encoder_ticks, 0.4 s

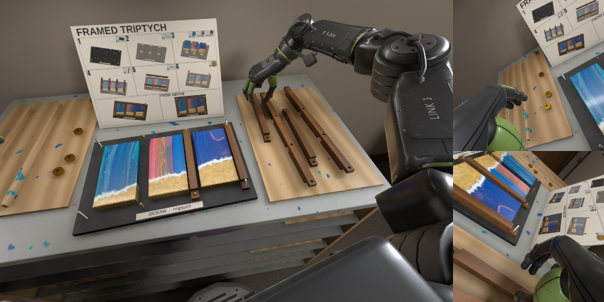R joints 99 44 -116 46 -34 74 95, 582 -350 78, 0 0 -100, 26 97 0, 30, tips 15 24 125, 24 69 126, 6 70 126, -10 40 66, -21 39 60. L joints 84 66 -57 125 72 -92 52, 441 265 213, 1 0 -100, -100 1 -1, 96, tips 15 15 122, 21 -108 123, 4 -109 124, -12 -110 120, -28 -107 100. Torso joints 384. Base. Head -23 50. Camera 94 -30 498, 59 -25 -77, -38 -92 0
3169,2552,726,2569,1663,2890,3124,30,15,24,125,24,69,126,6,70,126,-10,40,66,-21,39,60,2999,2804,1397,3465,2866,1006,2643,96,15,15,122,21,-108,123,4,-109,124,-12,-110,120,-28,-107,100,384,0,0,2048,1791,2616

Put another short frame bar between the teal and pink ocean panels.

3128,2560,733,2571,1665,2867,3093,30,15,24,125,24,69,126,6,70,126,-10,40,66,-21,39,60,2999,2804,1397,3465,2866,1006,2643,96,16,14,122,21,-108,123,4,-109,124,-12,-110,120,-29,-109,99,384,0,0,2048,1792,2616
